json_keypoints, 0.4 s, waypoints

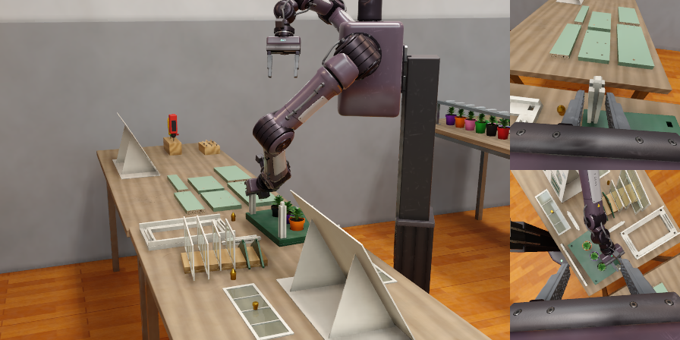R 334 -97 543, -3 33 -94, 100 10 0, 74. L 453 -153 109, 51 -70 -50, -81 -59 -1, 30. Base. Camera -29 1832 732, 22 -94 -26, -97 -23 -1
{"right": {"points": [338.3, -136.7, 656.0, 287.3, -101.0, 543.1, 381.2, -92.0, 542.9]}, "left": {"points": [391.3, -68.7, 168.9, 432.1, -167.6, 108.9, 473.0, -138.1, 109.2]}, "base": [0.0, 0.0, 0.000]}

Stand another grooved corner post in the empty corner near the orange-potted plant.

{"right": {"points": [338.7, -136.8, 656.1, 287.8, -101.3, 543.0, 381.8, -92.4, 542.9]}, "left": {"points": [387.2, -63.8, 172.5, 426.3, -163.8, 112.5, 470.3, -132.1, 112.9]}}
